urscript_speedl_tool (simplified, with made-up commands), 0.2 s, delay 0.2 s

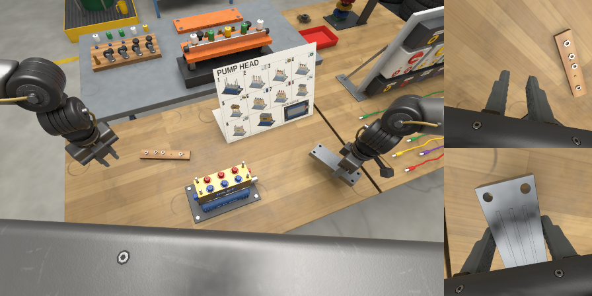R 420 671 302, 0 100 1, -73 1 -69, 58. L -342 566 285, 0 100 0, 64 0 77, 23. Base. Head 3 60. Camera 751, 0 87 50, 100 0 0

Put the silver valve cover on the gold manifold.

right: speedl(in_tool([-0.111, 0.133, -0.142, -0.03, -0.02, -0.52]), a=5)
right: rq_move(144)
left: speedl(in_tool([0.000, 0.000, 0.000, 0.00, 0.00, 0.00]), a=5)
left: rq_move(201)
set_base([0.000, 0.000, 0.00])
set_head([0.00, 0.00])
